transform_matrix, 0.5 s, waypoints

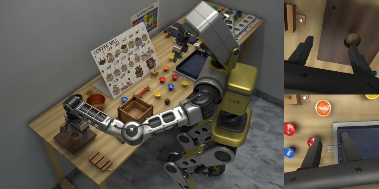R 321 -296 112, 15 -1 -99, -9 -100 -1, 39. L 551 408 79, -1 0 -100, 96 -27 0, 68. Base. Camera -49 1029 1140, 29 -65 -70, -91 -41 0
right matrix: 0.985 -0.088 0.151 0.321 -0.088 -0.996 -0.007 -0.296 0.151 -0.006 -0.989 0.112; gripper: 0.039
left matrix: 0.272 0.962 -0.005 0.551 0.962 -0.272 -0.003 0.408 -0.004 -0.004 -1.000 0.079; gripper: 0.068
base: 0.000 0.000 0.000

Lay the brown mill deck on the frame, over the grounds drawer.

right matrix: 0.761 -0.621 0.188 0.285 -0.602 -0.784 -0.151 -0.428 0.241 0.002 -0.970 0.102; gripper: 0.040
left matrix: 0.268 0.963 0.001 0.553 0.963 -0.268 0.002 0.407 0.002 0.000 -1.000 0.078
